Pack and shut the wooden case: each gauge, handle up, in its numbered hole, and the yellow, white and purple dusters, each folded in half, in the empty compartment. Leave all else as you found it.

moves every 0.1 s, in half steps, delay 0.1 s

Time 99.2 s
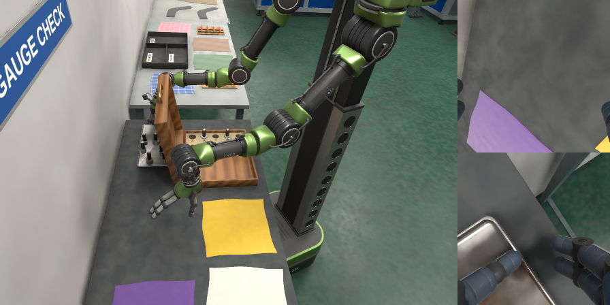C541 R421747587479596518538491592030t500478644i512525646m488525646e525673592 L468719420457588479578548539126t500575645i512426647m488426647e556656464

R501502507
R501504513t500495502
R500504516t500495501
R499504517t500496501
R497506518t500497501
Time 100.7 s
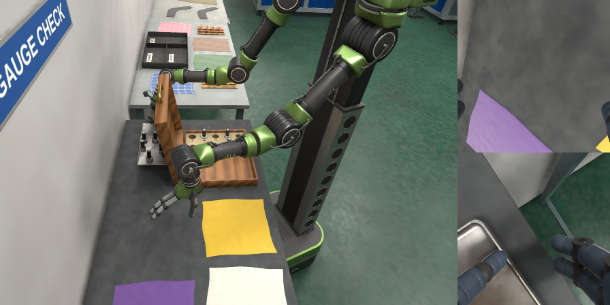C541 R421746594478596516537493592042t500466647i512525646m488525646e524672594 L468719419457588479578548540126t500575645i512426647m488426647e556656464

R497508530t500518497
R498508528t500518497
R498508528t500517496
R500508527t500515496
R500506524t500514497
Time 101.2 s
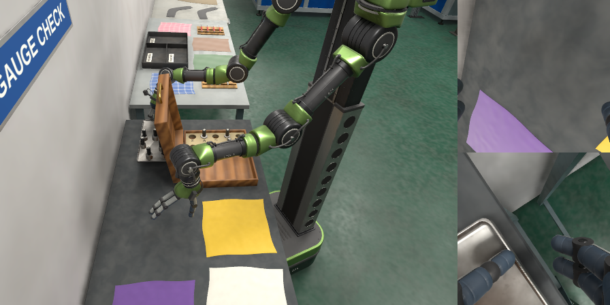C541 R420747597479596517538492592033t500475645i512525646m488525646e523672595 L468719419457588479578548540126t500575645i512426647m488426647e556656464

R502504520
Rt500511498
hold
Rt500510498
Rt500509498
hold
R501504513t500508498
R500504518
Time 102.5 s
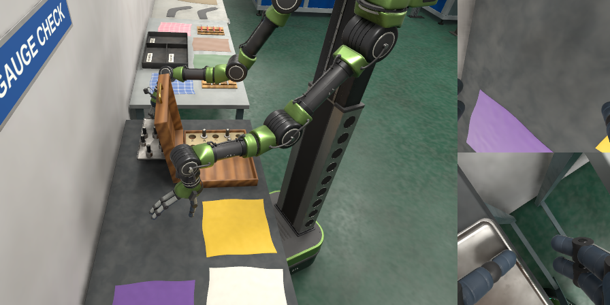C541 R420747601479596517538492592034t500474645i512525646m488525646e522671597 L468719419457588479578548540126t500575645i512426647m488426647e556656464

R498504525
R497504527
R498504525
R498506528
R498508528
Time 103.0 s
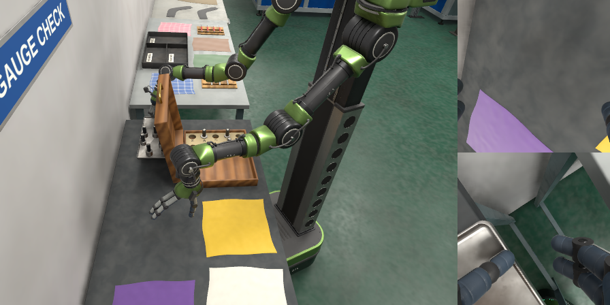C541 R420746603479596517537492592036t500472645i512525646m488525646e521671598 L468719419457588479578548540126t500575645i512426647m488426647e556656464

R497508530t500511498
R497508527t500512498
R498508528
R498508528t500513498
R498508528
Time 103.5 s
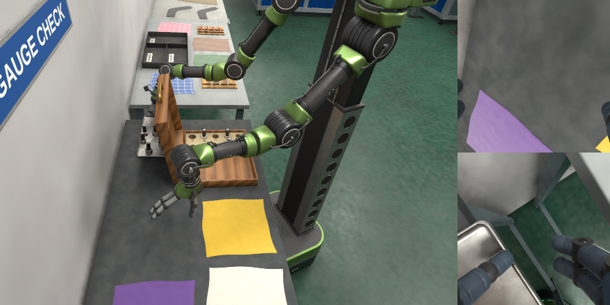C541 R419746607479596517537492592036t500472645i512525646m488525646e520670599 L468719419457588479578548540126t500575645i512426647m488426647e556656464

R498508528t500514498
R500508527
R498508528
R498508528
R498508528t500513498
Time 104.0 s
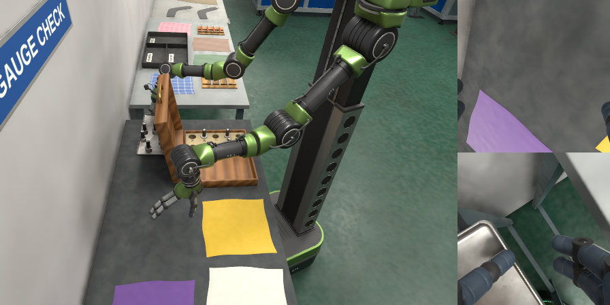C541 R419746609478596516537493592035t500473646i512525646m488525646e519670600 L468719419457588479578548540126t500575645i512426647m488426647e556656464

R498508528
R498508528
R498508528t500513497
R498508528
R498508528
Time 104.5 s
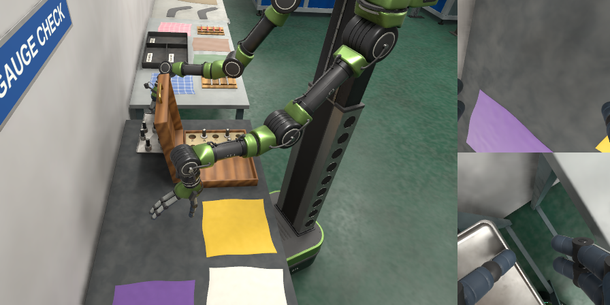C541 R418746612479596517537492592033t500474646i512525646m488525646e518669601 L468719419457588479578548540126t500575645i512426647m488426647e556656464

R498508528t500512497
R500508527
R500508527
R498508528t500511497
R498508528
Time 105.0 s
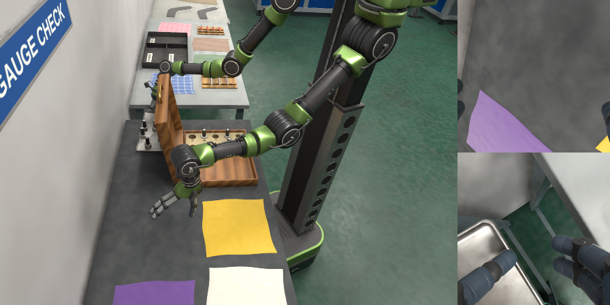C541 R418746615479596517537492592033t500475646i512525646m488525646e518668603 L468719419457588479578548540126t500575645i512426647m488426647e556656464

R498506528
R498506528t500510497
R498506528
R497506527t500509498
R499506523
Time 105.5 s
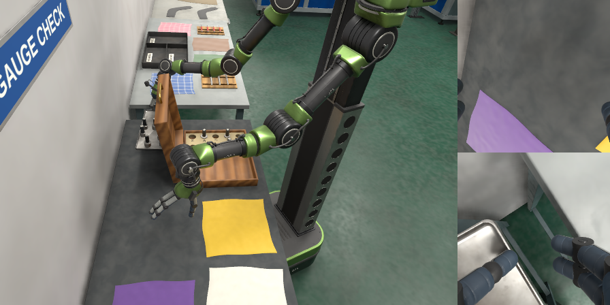C541 R418746619479596517538492592032t500476645i512525646m488525646e516667604 L468719419457588479578548540126t500575645i512426647m488426647e556656464

Rt500508498
Rt500508498
hold
Rt500508499
hold
R499506511
R499504508t500508499
R500504506
R501502502
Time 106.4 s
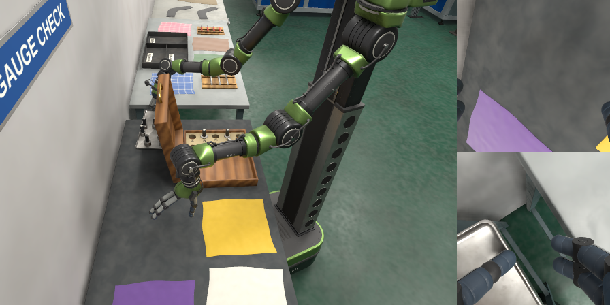C541 R418746619479596517538492592033t500475645i512525646m488525646e516667604 L468719419457588479578548540126t500575645i512426647m488426647e556656464

R502500499
R503500497
R502502496t500505499
R503502495
R503504497t500503499
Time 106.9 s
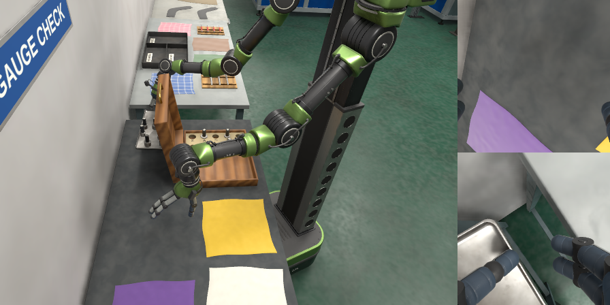C541 R417746618479596518538491592030t500478645i512525646m488525646e517668603 L468719420457588479579548539126t500575645i512426647m488426647e556656464

R503504500t500501500
R502506506
R502504509t500499500
R502504511t500498500
R501504513t500498501
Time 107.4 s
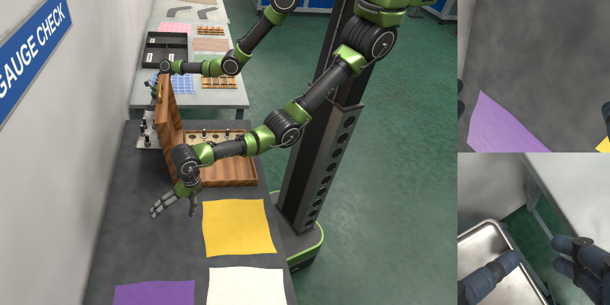C541 R418746618479596518538491592030t500477645i512525646m488525646e517668604 L468719420457588479578548540126t500575645i512426647m488426647e556656464

R500504516t500498501
R500504516
R499506517t500499501
R497506518
R497508518t500502500
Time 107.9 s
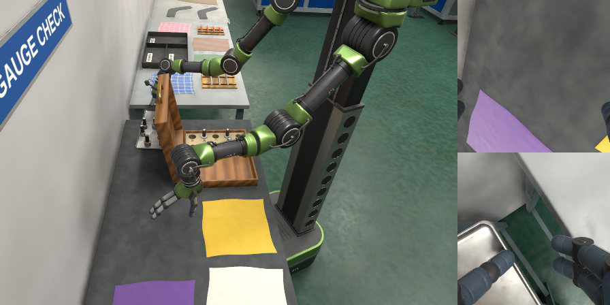C541 R418746620479596517538492592036t500472646i512525646m488525646e516667604 L468719419457588479578548540126t500575645i512426647m488426647e556656464

R499508520t500504500
R497508521
R496508522t500507500
R494508524t500509499
R494510527t500511499
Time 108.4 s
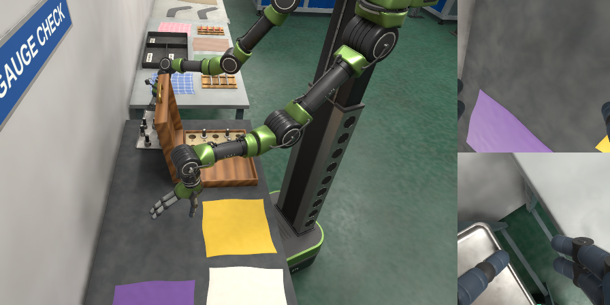C541 R418746621479596516537493593041t500467647i512525646m488525646e515666606 L469719419457588479578548540126t500575645i512426647m488426647e556656464

R494510527t500513498
R495510528t500515498
R497510527t500516497
R498510528t500518497
R500510527t500519496
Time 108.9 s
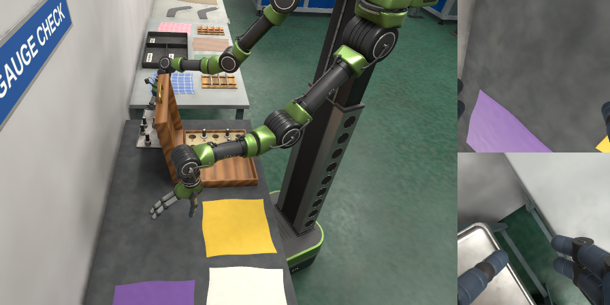C541 R417746623478596516537493593041t500467647i512525646m488525646e514666607 L468719419457588479578548540126t500575645i512426647m488426647e556656464

R500508527t500519496
R498508525t500518496
R497508524t500516496
R499506523t500514497
hold
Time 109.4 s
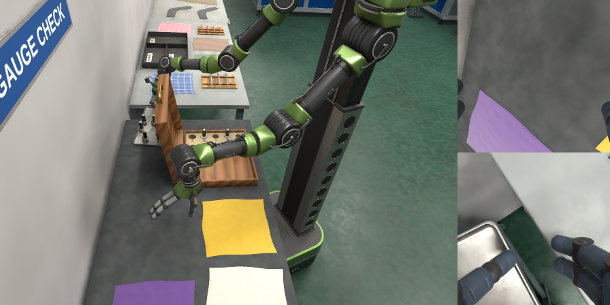C541 R417746626479596516537493592033t500475645i512525646m488525646e513665608 L468719419457588479578548540126t500575645i512426647m488426647e556656464

hold
Rt500511498
Rt500510498
Rt500509498
hold
R499504508t500508498
R501502504
R500498500t500507498
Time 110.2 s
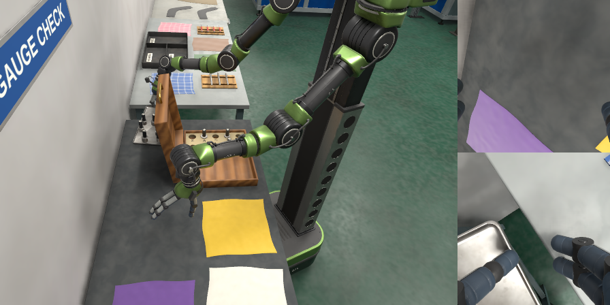C541 R417746627479596517538492592031t500477645i512525646m488525646e513665608 L468719419457588479578548540126t500575645i512426647m488426647e556656464

R502494496
R502490496t500505499
R503484495
R502480496t500503499
R503480495t500497500
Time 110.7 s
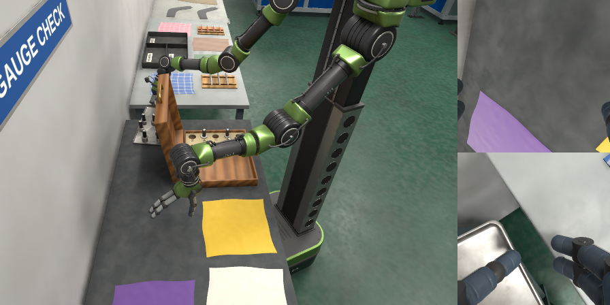C541 R416745627479596518538491592027t500481644i512525646m488525646e515666607 L468719420457588478579548539126t500575645i512426647m488426647e556656464

R503480497t500494501
R503480497t500493501
R502484499t500495501
hold
hold
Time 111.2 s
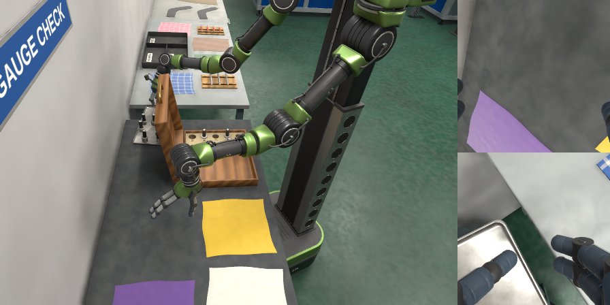C541 R417741626479596518538491592033t500474645i512525646m488525646e516667606 L468719420457588478578548539126t500575645i512426647m488426647e556656464

hold
hold
hold
R503496497
hold
hold
R503496497
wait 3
R506484495497498497500
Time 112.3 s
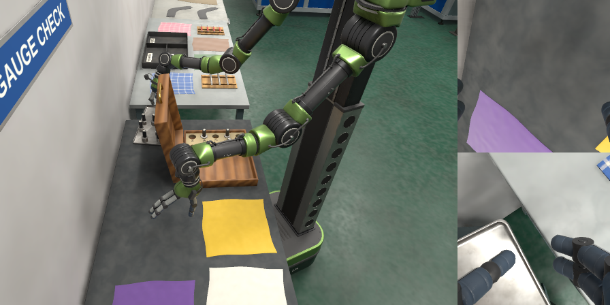C541 R416741626479596518539491592034t500474645i512525646m488525646e516667606 L468719420457588478578548539126t500575645i512426647m488426647e556656464

R512468489493496492500
R520444483487492488500
R524430476484488485500
R529434464484488485500
R533450450485488486500
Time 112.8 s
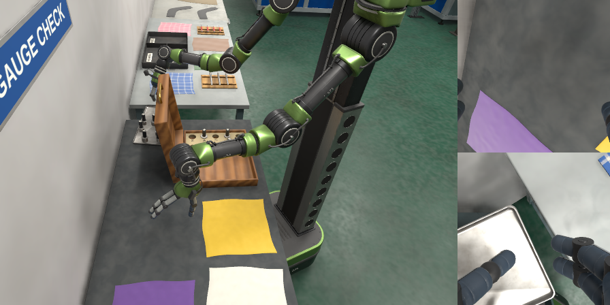C541 R420731621486599509533496594034t500474645i512525646m488525646e516667606 L468719420457588478578548539126t500575645i512426647m488426647e556656464

R537470433488490486500
R540486425489492488500
R542494418489492488500
R542498418488492489500
R539498423489494491500
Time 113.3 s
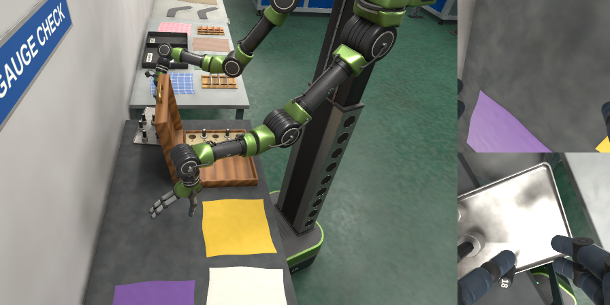C541 R427727607494600501527501596034t500474645i512525646m488525646e519669603 L468719420457588478578548539126t500575645i512426647m488426647e556656464

R534498433491494492500
R528498447
R521498460496496495500
R514500477497498497500
R508500488
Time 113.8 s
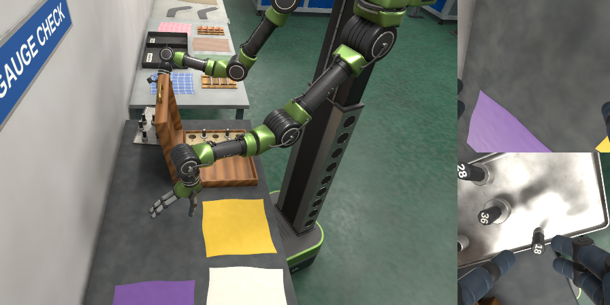C541 R434727595499600496523504597034t500474645i512525646m488525646e524672598 L468719420457588478578548539126t500575645i512426647m488426647e556656464

hold
hold
hold
R503504500
R504514502
R506528500
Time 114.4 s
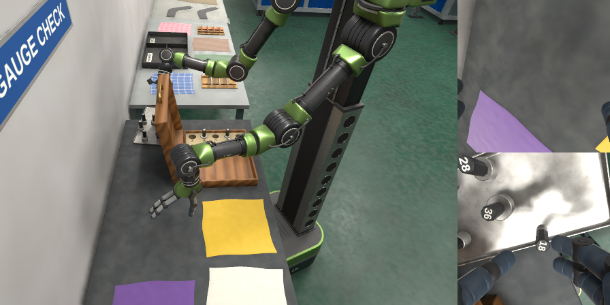C541 R434728594499600495523505597034t500474645i512525646m488525646e524672598 L468719420457588478578548539126t500575645i512426647m488426647e556656464

R506536500
R506538500498500501500
R507536502
R506528500
R506520500
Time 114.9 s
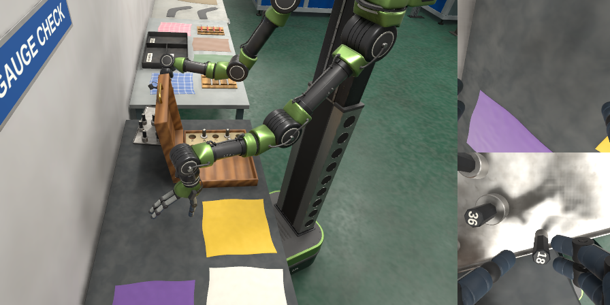C541 R435736594499600495523506597034t500474645i512525646m488525646e524672599 L468719420457588478578548539126t500575645i512426647m488426647e556656464

hold
R503504500
hold
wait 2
Rt500504500i500496500m500496500
Ri500495500m500495500
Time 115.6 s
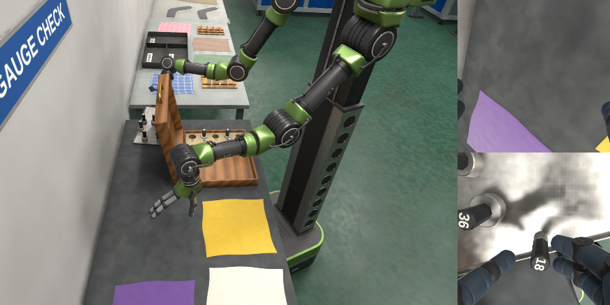C541 R435738594499600495523506597033t500474645i512524646m488525646e524672599 L468719420457588478578548539126t500575645i512426647m488426647e556656464

Rt500505500
Rt500504500i500495500m500495500
Rt500504500i500495500m500495500
Rt500504500i500495500
Rt500504500i500495500m500495500
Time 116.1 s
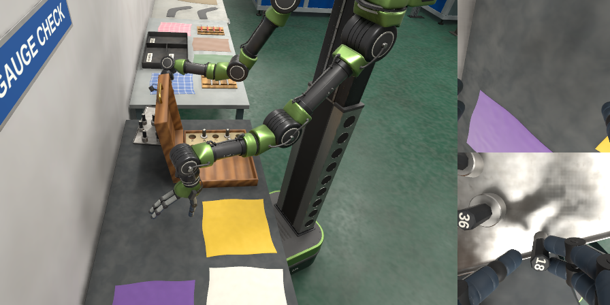C541 R435738594499600495523506597019t500481645i512517647m488517646e524672599 L468719420457588478578548539126t500575645i512426647m488426647e556656464

Rt500504500i500495500m500495500
Rt500504500i500495500m500495500
Rt500504500i500495500m500495500
Rt500504500i500495500m500495500
Rt500502499i500498499m500498499
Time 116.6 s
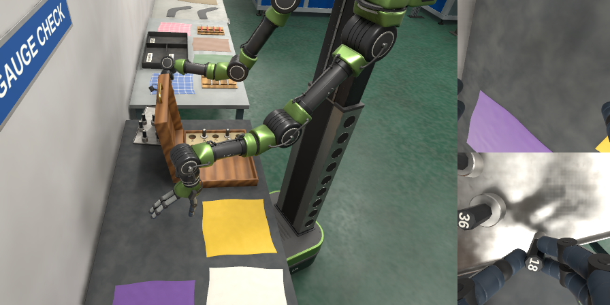C541 R435738594499600495523506597009t500485646i512511647m488512647e524672599 L468719420457588478578548539126t500575645i512426647m488426647e556656464

Rt500508496i500494497m500494497
Rt500514493i500490495m500490495
Rt500515493i500489495m500488495
Ri500489495
hold
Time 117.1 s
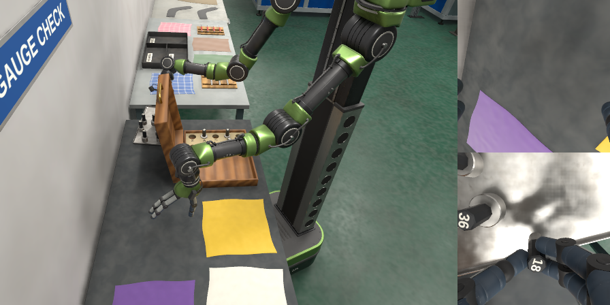C541 R435738594499600495523506597006t500488644i512510646m488511646e524672599 L468719420457588478578548539126t500575645i512426647m488426647e556656464

Ri500488495
Rm500488495
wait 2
R502478499
R502456499
R504426499
R513410499
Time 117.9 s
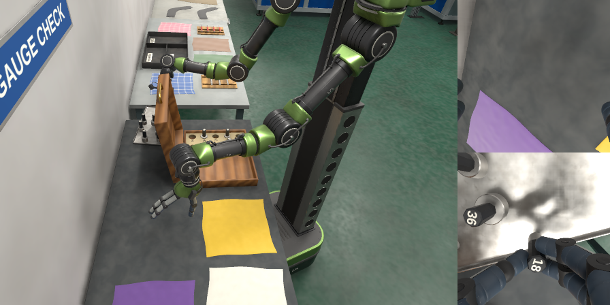C541 R435732594499600495523506597006t500488644i512510646m488511646e525672598 L468719420457588478578548539126t500575645i512426647m488426647e556656464

R534414502
R559430507502498499500
R587452508503496497500
R604468510t500512495
R612480503504496499500
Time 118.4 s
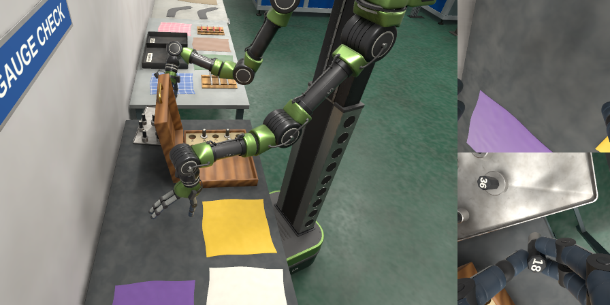C541 R447718596499600496522504598006t500488644i512510646m488511646e536677597 L468719420457588478578548539126t500575645i512426647m488426647e556656464

R614486493504496499500
R612490476504496499500
R609494463503496497500
R602498450503496497500
R595498438503496497500
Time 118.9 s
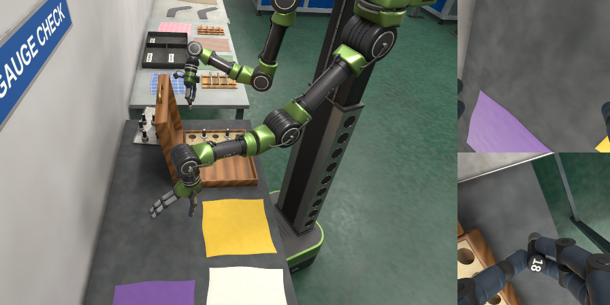C541 R471716591499600499519501598006t500488644i512510646m488511646e557681592 L468719420457588478578548540126t500575645i512426647m488426647e556656464

R583498425503496497500
R569498412
R559500403502498499500
R556500400502498499500
R560500405
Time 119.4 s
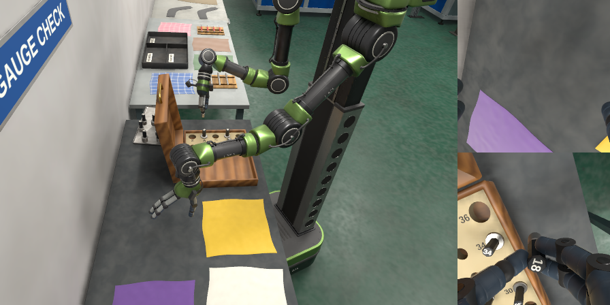C541 R485716572501600501517498599006t500488644i512510646m488511646e572680591 L468719420457588478578548540126t500575645i512426647m488426647e555656464

R569500412500498500500
R584500426500498500500
R595502438
R603502447
R605504450500498500500
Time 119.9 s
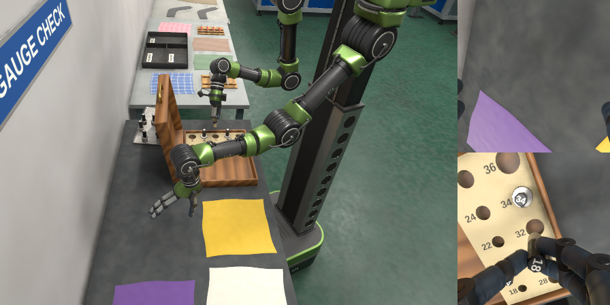C541 R503717556501600503516497599006t500488644i512510646m488511646e586678599 L468719420457588479578548540126t500575645i512426647m488426647e555656464

R607504452
R607506452
R601510454
R592518459
R569532469
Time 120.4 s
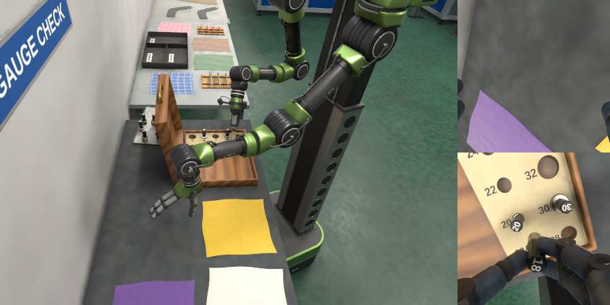C541 R525719546500600503515497599006t500488644i512510646m488511646e594672616 L468719420457588479578548540126t500575645i512426647m488426647e555656464

R547546480
R523550490t500511496m500487494
R511546498
R504528499
R503514500
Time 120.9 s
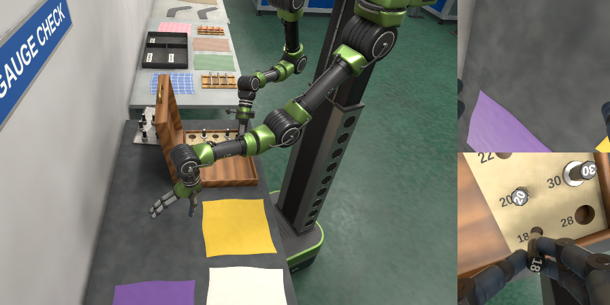C541 R531728543501600503515497599006t500487644i512510646m488511646e592671622 L468719420457588479578548540126t500575645i512426647m488426647e555656464

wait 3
R501498502
hold
hold
R503500503
hold
hold
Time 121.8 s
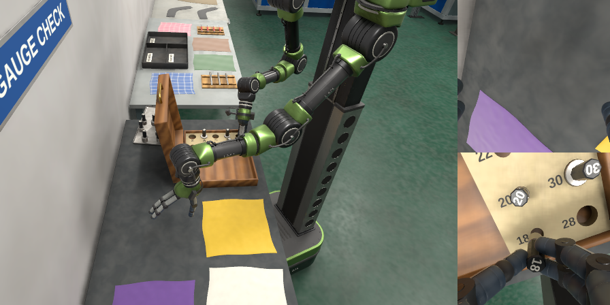C541 R531729543501600503515497599006t500487644i512510646m488511646e593670622 L468719420457588479578548540126t500575645i512426647m488426647e555656464

hold
hold
R501502502
R503506503498498501500
R503508503
R504510505496500501500
